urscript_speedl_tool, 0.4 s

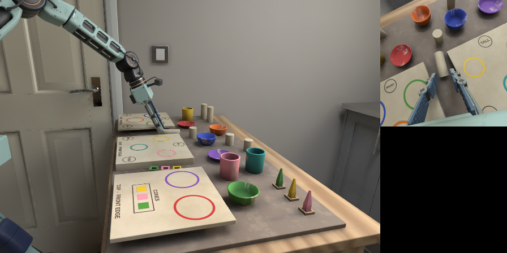R -118 308 981, 43 90 3, 6 0 -100, 40. Base. Camera 366, 1 30 95, 100 -2 0

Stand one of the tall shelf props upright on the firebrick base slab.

speedl(in_tool([0.000, 0.001, 0.048, 0.00, 0.00, 0.00]), a=5)
rq_move(182)
set_base([0.000, 0.000, 0.000])
